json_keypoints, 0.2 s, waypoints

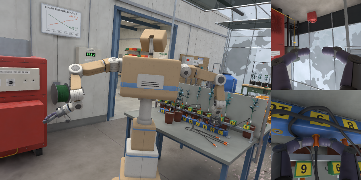R 160 -682 55, 49 -31 -82, 58 81 4, 8, tips 0 -12 128, 0 12 130. L -277 682 167, -18 84 -51, -98 -21 0, 25, tips 0 21 130, 0 -20 131. Base. Camera -1376 177 625, 98 -6 -18, -4 -100 9
{"right": {"points": [102.1, -644.4, 152.7, 152.3, -692.8, 54.1, 168.4, -670.3, 55.1], "thumb": [0.0, -11.9, 128.3], "index": [0.0, 12.4, 129.5]}, "left": {"points": [-254.8, 581.4, 228.4, -298.7, 677.7, 167.5, -254.9, 687.1, 167.4], "thumb": [0.0, 21.0, 130.4], "index": [0.0, -20.4, 130.6]}, "base": [0.0, 0.0, 0.000]}

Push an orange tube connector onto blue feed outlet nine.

{"right": {"points": [103.0, -641.7, 140.8, 154.8, -685.6, 41.4, 166.4, -669.3, 42.3], "thumb": [0.0, 10.7, 111.6], "index": [0.0, -21.5, 101.3]}, "left": {"points": [-254.8, 580.0, 229.0, -299.0, 676.4, 168.3, -254.8, 685.9, 168.2], "thumb": [0.0, 21.1, 130.6], "index": [0.0, -21.1, 130.5]}}
